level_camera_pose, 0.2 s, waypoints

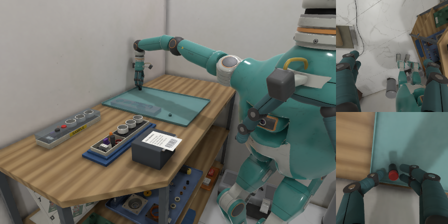R -167 419 1312, 0 100 -4, -20 -4 -98, 30, tips 0 -24 145, 12 23 147, -12 23 146. L 164 174 230, 0 100 0, -53 0 85, 126, tips 0 75 145, 12 -74 147, -12 -74 147. Base. Camera 462, 1 42 91, 100 -3 0
R458605578500600496480496402030t500500500i500500500m500500500 L541543308500600500447500585126t500500500i500500500m500500500 B500500500

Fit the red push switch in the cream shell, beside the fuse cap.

hold
